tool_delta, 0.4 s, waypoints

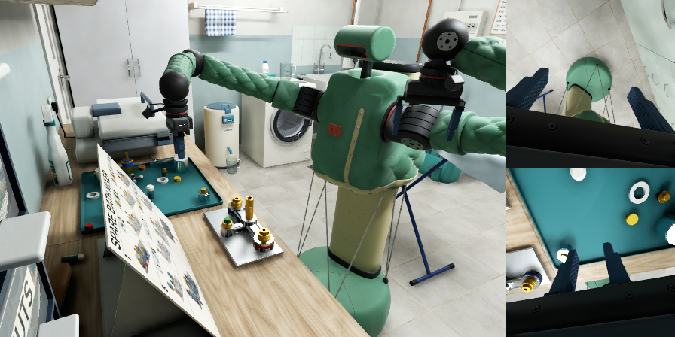R -228 375 952, 0 100 0, -44 0 90, 34. L 416 227 743, 0 100 1, -96 0 29, 110. Base. Camera 1384, 1 41 91, 100 -2 0

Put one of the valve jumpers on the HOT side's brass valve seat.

R525640560500500500500 L500501500500500500500 B500500500
